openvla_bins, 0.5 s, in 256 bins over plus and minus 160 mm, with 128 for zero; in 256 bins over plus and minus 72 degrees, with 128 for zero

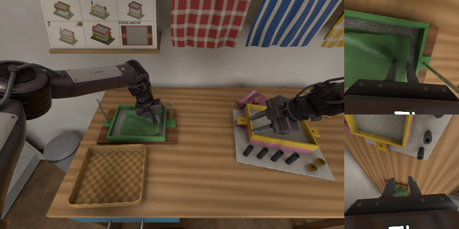R 297 36 546, -42 35 84, 0 92 -39, 36. L -78 34 720, 23 66 71, 97 -16 -16, 24. Base. Head 0 47. Camera 595, 0 -68 -73

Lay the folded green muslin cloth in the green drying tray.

128 128 128 128 128 128 83 127 123 122 128 128 128 56 128 128 128 128 128
